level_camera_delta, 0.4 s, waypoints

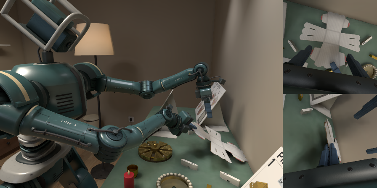R 246 359 822, 76 44 47, 56 -82 -14, 2. L 319 281 836, 21 98 -4, -24 1 -97, 96. Base. Camera 1291, 0 22 98, 100 1 0

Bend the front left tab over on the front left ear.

R494490496500500500501 L498490504500500500496 B500500500
